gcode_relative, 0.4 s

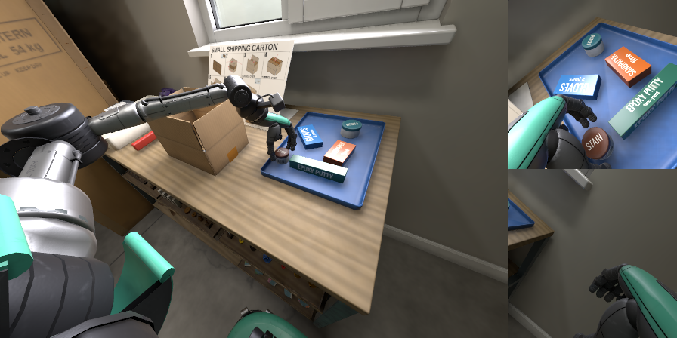R 587 -271 131, 26 4 -96, 95 16 26, 61, tips 15 9 124, 21 85 125, 4 85 126, -12 85 122, -27 87 109. L 555 247 41, -17 -13 -98, -96 26 13, 61, tips 15 -10 125, 23 -86 126, 6 -85 126, -10 -40 66, -21 -39 59. Base. Head 34 31. Camera 202 51 376, 53 49 -70, 54 -82 -17

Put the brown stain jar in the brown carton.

T1 G91 G1 X0.0 Y0.0 Z0.0 A0.0 B0.0 C0.0 S60.9
T2 G91 G1 X0.6 Y0.1 Z-8.0
T2 M100 (thumb) 0.0 -1.2 0.0
T2 M100 (index) -0.1 1.4 0.0
T2 M100 (middle) 0.0 1.5 0.0
